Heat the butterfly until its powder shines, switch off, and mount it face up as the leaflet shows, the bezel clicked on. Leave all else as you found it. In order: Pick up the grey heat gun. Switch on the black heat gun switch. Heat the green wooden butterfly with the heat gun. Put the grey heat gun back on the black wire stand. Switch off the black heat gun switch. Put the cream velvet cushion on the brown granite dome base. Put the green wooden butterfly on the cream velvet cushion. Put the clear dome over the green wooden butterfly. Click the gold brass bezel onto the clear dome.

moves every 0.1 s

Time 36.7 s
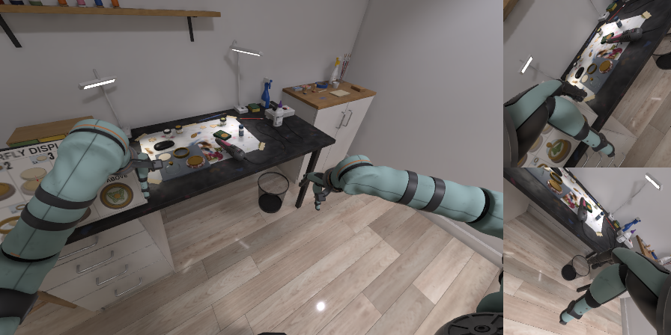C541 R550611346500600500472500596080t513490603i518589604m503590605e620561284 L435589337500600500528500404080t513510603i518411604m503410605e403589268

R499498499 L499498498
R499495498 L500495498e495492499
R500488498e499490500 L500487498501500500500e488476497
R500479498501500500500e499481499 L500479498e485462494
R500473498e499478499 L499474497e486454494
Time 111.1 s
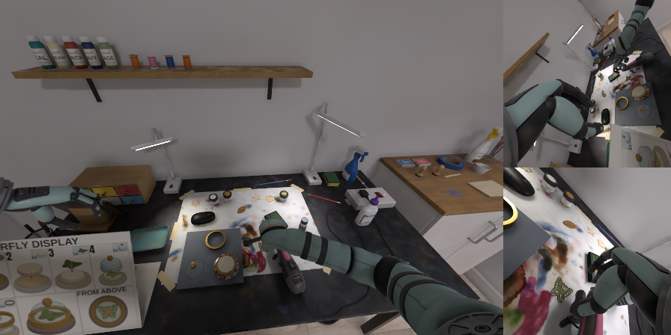C537 R515659349500600500506500600022t513515590i514563591m505537562e582610293 L412581313513598511426517435030t513482605i518439605m504440605e366539225

R501512500
hold
hold
hold
R501509499500499501500
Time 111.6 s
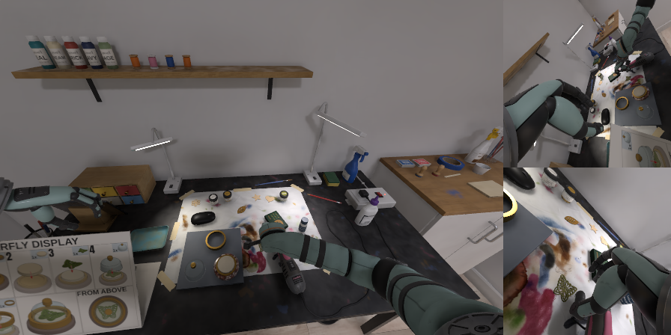C537 R516663349500600500506500600024t513514590i513565591m505537562e582611293 L412581313513598511426517435030t513482605i518439605m504440605e366539225

R501520500
R501523500500499500500
R500522500500498500500
R500517499
R501512499
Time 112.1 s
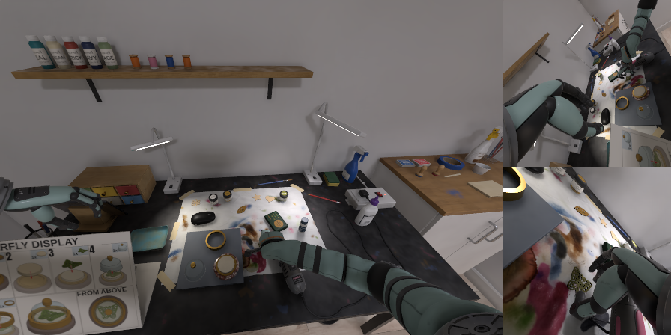C537 R516674349500600500504500600024t513514590i513565591m505537562e580613292 L412581313513598511426517435030t513482605i518439605m504440605e366539225

R501506499
hold
hold
hold
R501500500501501500500
R501502501
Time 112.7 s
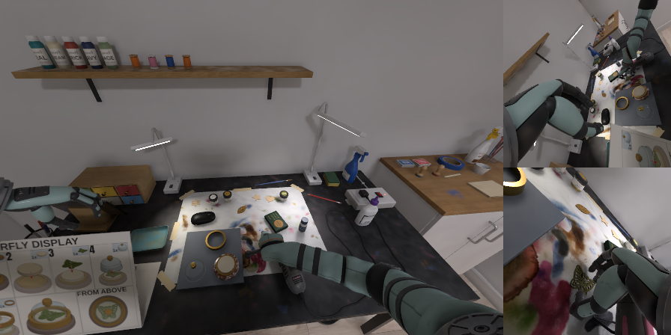C537 R516676349500600500504500600024t513514590i513565591m505537562e579613291 L412581313513598511426517435030t513482605i518439605m504440605e366539225

R500505500
R500506499e498499503
R501504499
Ri500500501
Rt500501500i500498500
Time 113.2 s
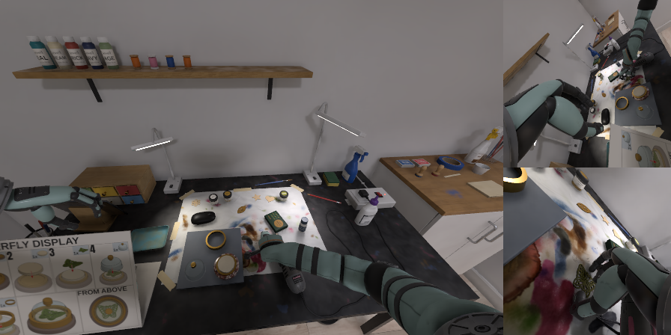C537 R515678350500600501504499600024t513514590i513565591m505537562e578613293 L412581313513598512426517435030t513482605i518439605m504440605e366539226

Rt500503500i500497500m500500497
Rt501504500i501495500
Rt501508499i501492499
Rt502512498i502489497m500500497
Rt502512498i502490497
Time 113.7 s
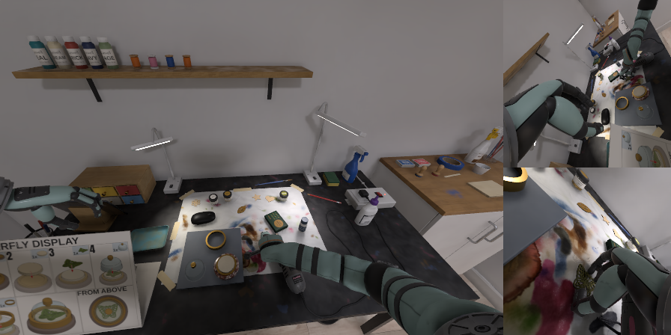C537 R515678350500600500504500600017t513518589i514559590m505537558e578613292 L412581313513598511426517435030t513482605i518439605m504440605e366539225

Rt502511498i502491498m500500497
Rt501512497i501490497m500500497
hold
R501502500m500500498
R502498500t502512497m500500498
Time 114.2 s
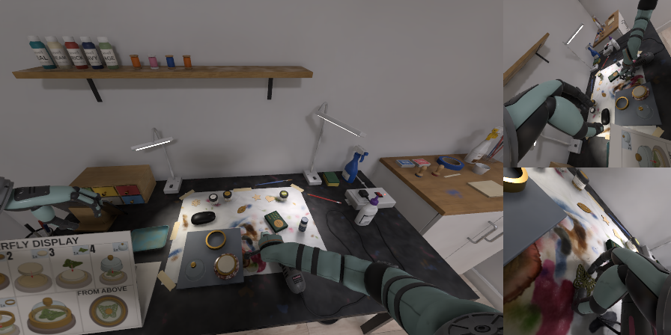C537 R515677350500600500504500600016t513519590i514559590m505537555e578613292 L412581313513598511426517435030t513482605i518439605m504440605e366539226

R502493500
R501489500t502510497i502491497m500501498
R501486499t501508497i501493497
R501478498i501493498
R501469499
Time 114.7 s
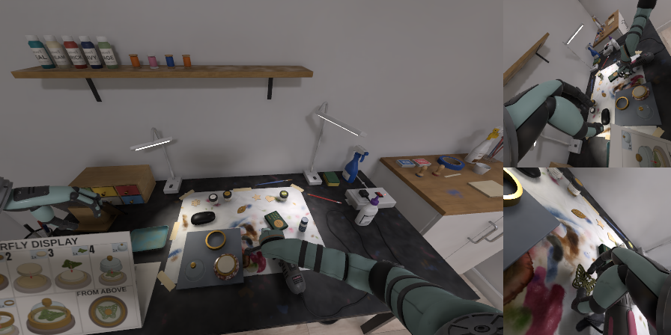C537 R516669349500600501504499600016t513519591i514559591m505538552e580612292 L412581313513598511426517435030t513482605i518439605m504440605e366539225

R500463500i501492497e506492506
R498461499t501509497i502490496e504492507
R492465494t501510496i502489495e497498505
R483472489500501500500t501511496e487504503
R473483484500502500500
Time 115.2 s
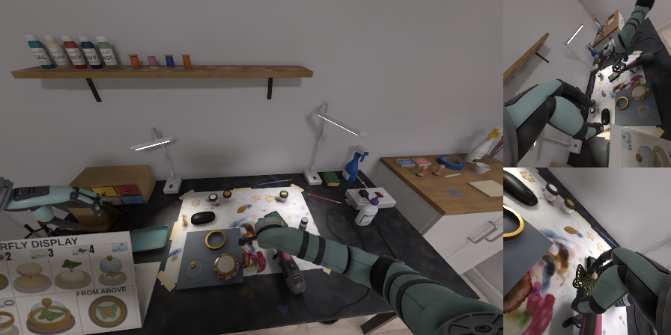C537 R510652346499600501505499600016t513519591i514559591m505538552e580610294 L412581313513598511426517435030t513482605i518439605m504440605e366539225

R467493480
R465498478500501500500
R465499479500502500500e466512495
R465499479500502500500e465509494
R466500479e465508492
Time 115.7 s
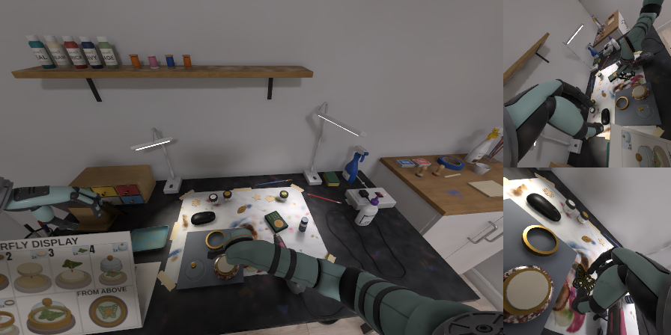C537 R490652335500600501508499600016t513519591i514559591m505538552e562618291 L412581313513598511426517435030t513482605i518439605m504440605e366539225

R468503480500501500500e468506492
R472509482500501500500e473504494
R482517488500501501500e485502497
R493524494e495500500
R499524498
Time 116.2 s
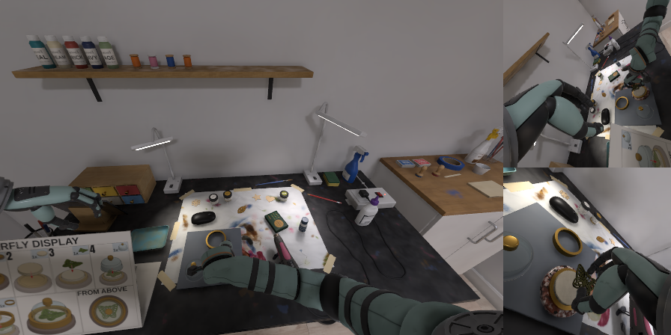C537 R480661329500600500510500599016t513519591i514559591m505538552e551620289 L412581313513598511426517435030t513482605i518439605m504440605e366539225

R502519500
R502510500
R501502499
hold
R501499499
hold
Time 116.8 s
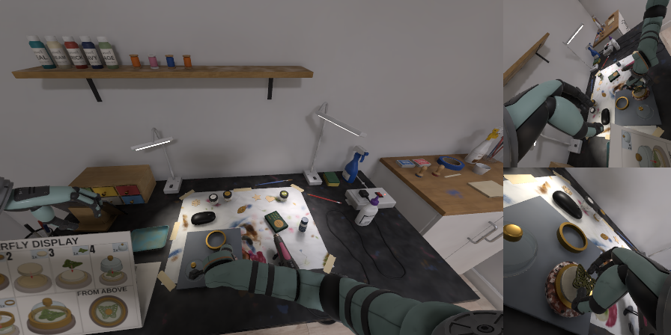C537 R480665329499600500510500600016t513519591i514559591m505538552e551619289 L412581313513598511426517435030t513482605i518439605m504440605e366539225

R501501499
R501503499
R500503499
R500503499
R501504499
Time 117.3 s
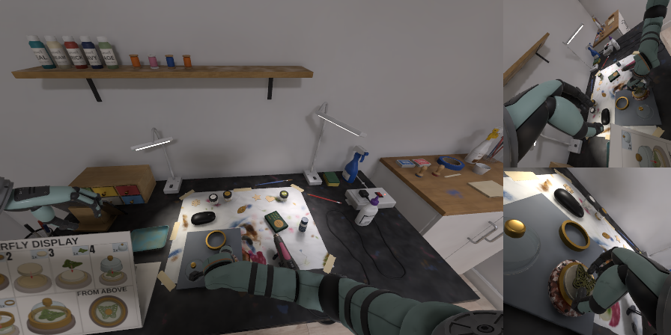C537 R480668329499600500510500600016t513519591i514559591m505538552e551620288 L412581313513598511426517435030t513482605i518439605m504440605e366539225

R501503499
R501502499
R501502499
R501501499
R501501499
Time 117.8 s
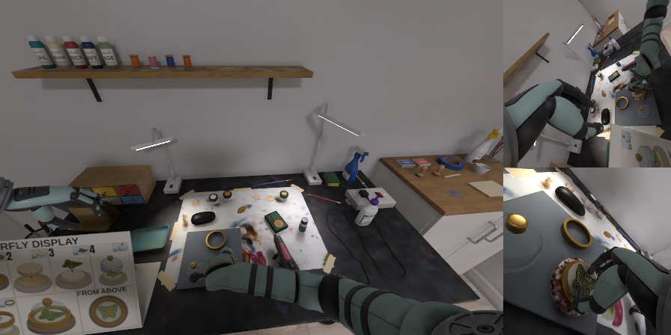C537 R480669329499600500510500600016t513519591i514559591m505538552e551620288 L412581313513598511426517435030t513482605i518439605m504440605e366539225

hold
hold
R501499500t500508497i502491497
Rt500503499i501497499
R501498500t500499500i500501500
R501497499t500498500
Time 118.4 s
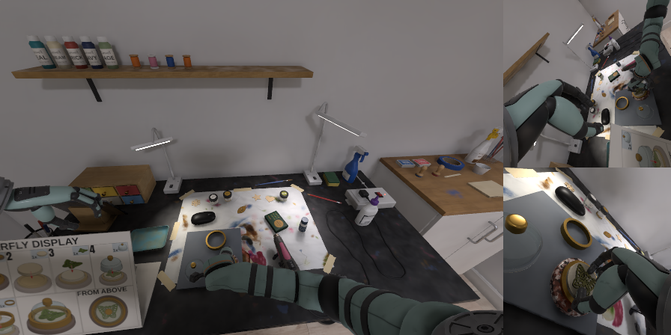C537 R480669329499600500510500600017t513519591i514559591m505538552e551620288 L412581313513598511426517435030t513482605i518439605m504440605e366539225

R501495499t500497500i499502500
R501492499t500495500i499505500m500499502
R501487499m500500505e500498503
R501481500t500498500m500500506
R501478500m500500505
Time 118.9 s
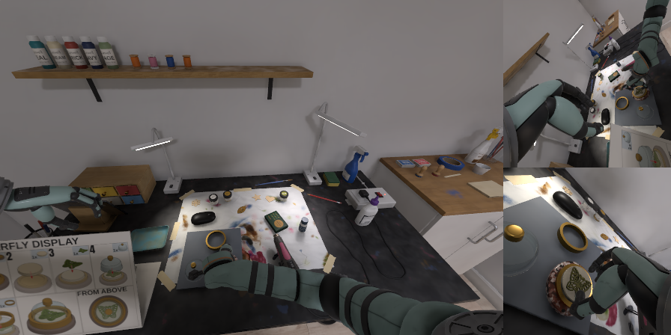C537 R479664329499600500510500600024t513514591i513564591m505537556e551619289 L412581313513598511426517435030t513482605i518439605m504440605e366539225

R501478499m500500505
R501482499m500499504
R501487499
R502492500
hold
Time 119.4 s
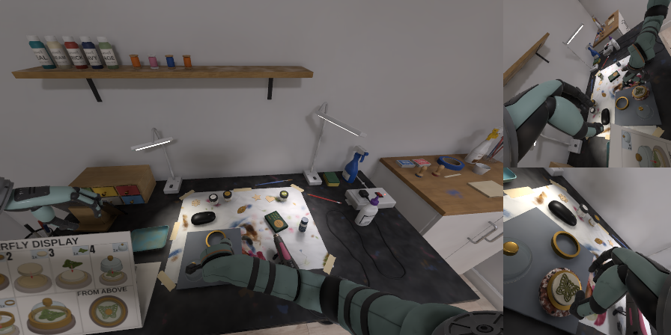C537 R480656329499600500510500600024t513514591i513565591m505536562e551620288 L412581313513598511426517435030t513482605i518439605m504440605e366539225

hold
hold
Rt500500501i500501502m500500501
Rt501496506i500506508m500501510
Rt502488512i501515513m499509527
Rt502480512i502519511m498533540
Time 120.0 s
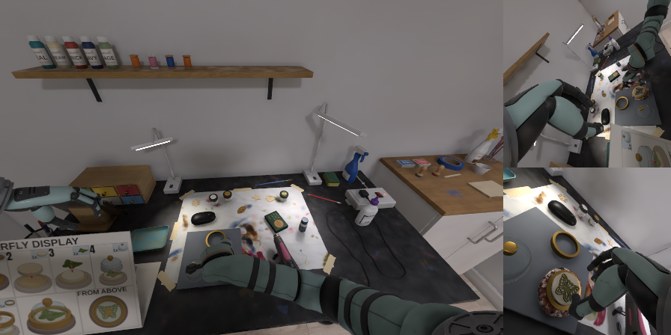C537 R480656329499600500510500600037t515507599i513576602m504539580e551620288 L412581313513598511426517435030t513482605i518439605m504440605e366539225

Rt499480507i504515506m499550533
Rt499487502m500539517
Rt498494499i503504499m500524502
Rt499498499m500511499
hold
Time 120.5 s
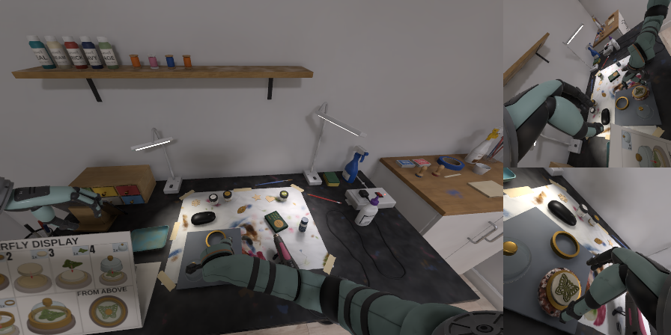C537 R480656329499600500510500600080t513490603i518586605m504587605e551620288 L412581313513598511426517435030t513482605i518439605m504440605e366539225

R498492499t499505501i500495500m500493500
R494480498500498500500t500511501i500490500m500488500e491498503
R481479496500495500500t500516501m500488500e484494507
R464489494500490500500t500513500m500488500e473489511
R454496493500487499500t500512500i500494499m500488500e467485513
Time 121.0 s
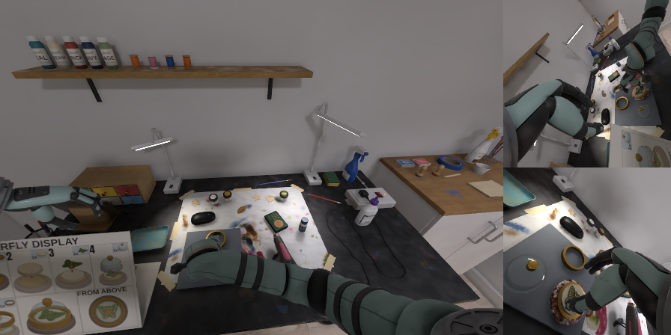C537 R468650327500600500499500600056t513506604i518576605m504573605e543618290 L412581313513598511426517435030t513482605i518439605m504440605e366539225

R452498492500487500500t500512500i500489500m500488500e466483512
R459500493500489501500t500506500i500488500m500495500
R473503496500492501500t500504500i500495500m500496500
R487504498500496501500t500499500i500499500m500499500
Rt500505500i500497500m500497500
